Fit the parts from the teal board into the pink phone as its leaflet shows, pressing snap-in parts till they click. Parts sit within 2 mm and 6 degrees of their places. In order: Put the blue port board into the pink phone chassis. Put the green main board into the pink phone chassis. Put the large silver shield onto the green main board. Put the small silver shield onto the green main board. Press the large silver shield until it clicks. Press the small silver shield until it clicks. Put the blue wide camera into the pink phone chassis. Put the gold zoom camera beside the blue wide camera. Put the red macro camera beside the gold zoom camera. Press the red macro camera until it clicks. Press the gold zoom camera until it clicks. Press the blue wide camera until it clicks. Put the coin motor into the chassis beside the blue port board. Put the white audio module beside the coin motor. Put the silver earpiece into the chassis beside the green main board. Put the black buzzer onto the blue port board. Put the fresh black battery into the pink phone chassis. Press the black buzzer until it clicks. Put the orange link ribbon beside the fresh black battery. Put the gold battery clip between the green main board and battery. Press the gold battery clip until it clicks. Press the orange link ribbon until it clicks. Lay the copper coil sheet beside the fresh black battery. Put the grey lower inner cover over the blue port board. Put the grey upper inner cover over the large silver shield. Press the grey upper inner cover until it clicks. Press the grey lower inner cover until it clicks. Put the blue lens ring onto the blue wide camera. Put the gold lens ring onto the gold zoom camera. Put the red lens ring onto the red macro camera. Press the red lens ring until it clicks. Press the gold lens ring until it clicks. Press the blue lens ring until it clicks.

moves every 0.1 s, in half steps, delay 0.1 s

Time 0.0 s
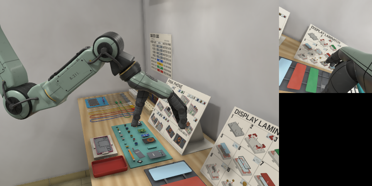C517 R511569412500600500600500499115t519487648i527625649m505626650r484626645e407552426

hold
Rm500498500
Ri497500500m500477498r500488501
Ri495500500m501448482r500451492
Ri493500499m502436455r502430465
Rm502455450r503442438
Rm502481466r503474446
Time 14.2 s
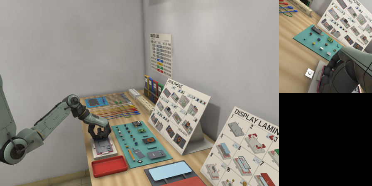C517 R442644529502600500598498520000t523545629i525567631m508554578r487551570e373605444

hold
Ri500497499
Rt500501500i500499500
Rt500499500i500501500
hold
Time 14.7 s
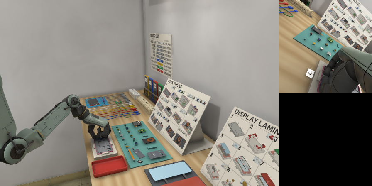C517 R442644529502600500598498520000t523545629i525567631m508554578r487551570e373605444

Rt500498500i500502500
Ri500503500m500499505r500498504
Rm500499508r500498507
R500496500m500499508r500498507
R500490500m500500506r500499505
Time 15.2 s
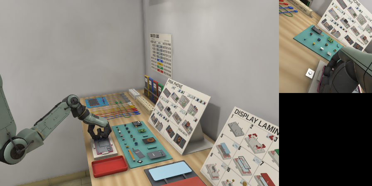C517 R442644529502600500598498520000t522543629i525570631m508553583r487549573e373605444

R501484497r500499503
R501482495m500500502r500500502
R500482493
R501482495m500500501r500500501
R501490497
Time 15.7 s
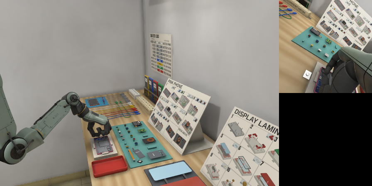C517 R442640528502600501598498520000t522543629i525570631m508552589r487549579e373605444

R500496500
hold
hold
R513496502t500499500i499502500
R526492508t500498500
R543490514
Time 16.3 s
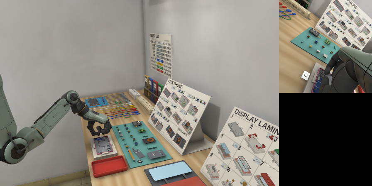C517 R443638528502600500598498520000t522542629i525571631m508552589r487548580e373605444

R558492519
R572496522500498500500
R583498525
R589498528
R592498529501500497500
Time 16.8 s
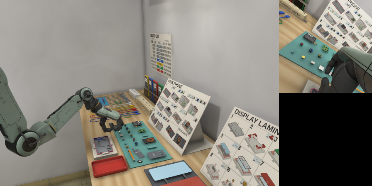C517 R460637533501600500598499520003t522541629i524572631m508553589r487548580e382602455

R592500529
R589502528501498497500
R583502525
R572506522
R555510518
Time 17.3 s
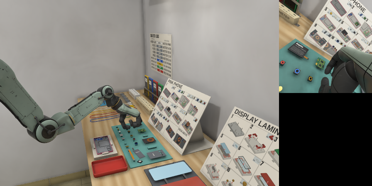C517 R485637541502600500598499521003t522541629i524572631m508553589r487548580e398595468

R543514514
R528516509
R515516505
R505510501
hold
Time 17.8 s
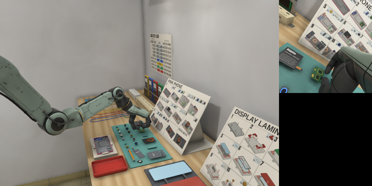C517 R496641544502600500598498521003t522541629i524572631m508553589r487548580e405591473

hold
hold
R500508500
R500516500500498500500
R500516500
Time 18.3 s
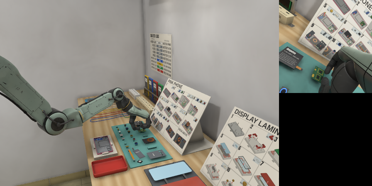C517 R496642544503600500598497521003t522541629i524572631m508553589r487548580e405591472

R500514500
hold
hold
Rt500503500i500498500
Rt500506500i501495500
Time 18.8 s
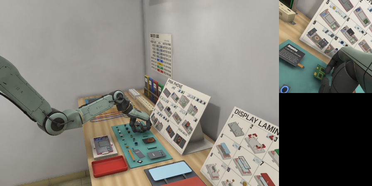C517 R496645544502600500597498522003t522541629i524572631m508553589r487548580e405591472

Ri501495500
Rt500504500i501495500
Rt500500499
Rt500501498i500498498m500500499r500500499
Rt500503497i500497497m500499496r500500496
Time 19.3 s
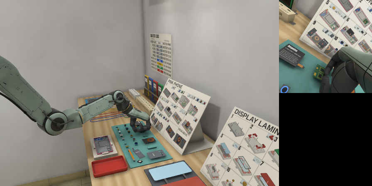C517 R496645544503600500597497522000t522545629i525567631m508553589r487548580e405591472

R499496498
R499490498i501496499m500500496r500500496
R500484500t501504499m500500496r500500497
R501482502m500500496r500500497
R501488502m500500496r500501497
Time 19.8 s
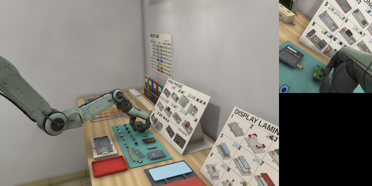C517 R496643544503600500597497522000t522545629i525567631m508552583r487548574e405591472

R500496500
Rm500501497r500501497
hold
R499498498
R493488492i500496497r500501499
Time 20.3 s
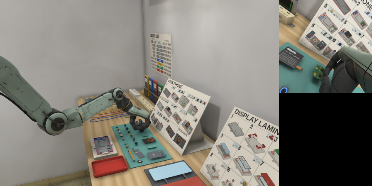C517 R496642544502600500597498522000t522545629i525567631m508553579r487550570e405591472

R486478485
R475476473
R459478459501502502500
R447482446
R436484436
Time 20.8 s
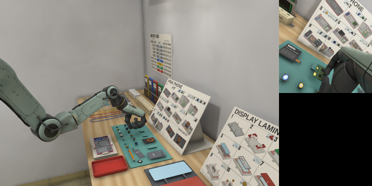C517 R488636537502600501598497521000t522545629i525567631m508553578r487551569e400595467

R430488430501500502500
R429490428
R428492427499502503500
R427492429
R427490429
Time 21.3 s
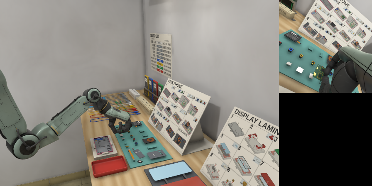C517 R469633517502600502598497521000t522545629i525567631m508553578r487551569e383603450

R430490430499500503500
R439492436500500504500
R446494444
R453496453
R461496463
